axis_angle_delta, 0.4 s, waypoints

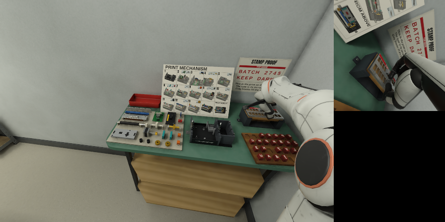R 728 -181 85, 15 -51 -84, 99 13 10, 5, tips 24 48 154, 25 84 156, 9 64 89, -14 61 80, -31 59 73. Base. Camera 25 180 535, 77 22 -60, 28 -96 0

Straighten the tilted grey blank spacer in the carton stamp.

position: 0.0 0.1 -0.3; rotation: -0.95 0.31 0.00 3.9; gripper: 0.0; thumb: 0.1 0.4 -0.2; index: 0.0 -0.4 -0.1; middle: 0.0 -0.1 0.0; ring: 0.0 0.0 0.0; little: 0.1 0.0 0.1
base: 0.0 0.0 0.0
